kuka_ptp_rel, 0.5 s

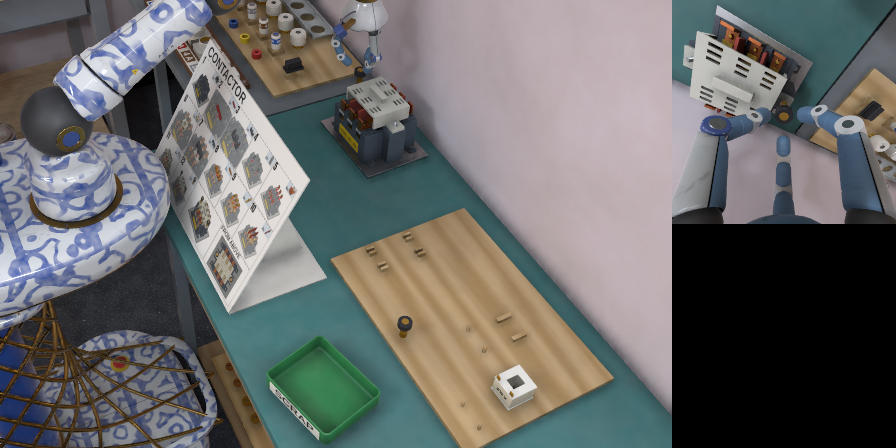R joints -9 58 -1 42 0 80 -81, 683 93 1012, 0 -1 -100, 1 100 -1, 36, tips 0 -26 146, 23 13 146, -23 12 146. Torso joints 576. Base. Camera -54 -1100 2006, 35 59 -73, 88 -47 4

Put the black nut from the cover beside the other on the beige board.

PTP_REL {A1 -0.43, A2 -0.47, A3 -1.07, A4 0.88, A5 0.93, A6 -0.32, A7 7.60}
GRIP(35.0)
SET_index({index_x -1.3, index_y 0.0, index_z 0.2})
SET_middle({middle_x 1.1, middle_y -0.2, middle_z 0.0})
